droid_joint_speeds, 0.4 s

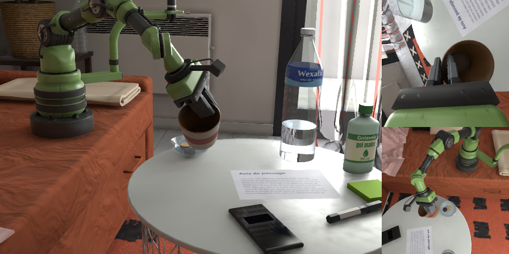R joints -9 65 54 27 61 120, 457 169 594, 17 57 -80, 50 -75 -43, 13. Camera 1236 -447 870, -77 56 -31, 59 81 1

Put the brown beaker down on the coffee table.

[-0.02, 0.19, -0.22, -0.31, -0.51, 0.06, 1.00]
